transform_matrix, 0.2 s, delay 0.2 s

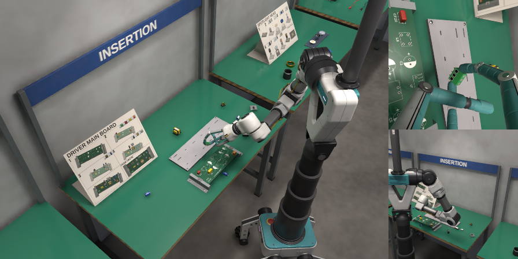R 454 -221 124, 62 -24 -75, 11 -92 38, 46, tips 0 53 154, 17 8 202, -16 7 202. Base. Camera 578 1031 1513, -3 -70 -71, -100 4 0
matrix: 0.780 0.108 0.616 0.454 0.316 -0.918 -0.238 -0.221 0.540 0.381 -0.750 0.124; gripper: 0.046; thumb: 0.000 0.053 0.154; index: 0.017 0.008 0.202; middle: -0.016 0.007 0.202
base: 0.000 0.000 0.000

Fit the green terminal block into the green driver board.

matrix: 0.692 0.415 0.591 0.447 0.708 -0.551 -0.442 -0.093 0.142 0.724 -0.675 0.126; gripper: 0.031; index: 0.009 0.006 0.201; middle: -0.009 0.006 0.200
